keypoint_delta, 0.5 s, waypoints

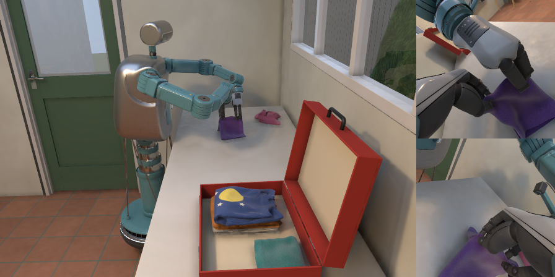R 52 641 1862, 0 100 0, -8 0 100, 0, tips 16 42 122, 21 58 125, 4 55 123. L 136 642 1870, 0 100 1, -8 -1 100, 5, tips 17 -38 123, 21 -58 124, 4 -57 124. Base. Camera 749, -2 38 92, 100 5 0

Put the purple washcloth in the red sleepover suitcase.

R495482502502500500502500500t502518492i499484494m500494498 L495482501502500493502500503t501479491i499514495m500505498 B500500500
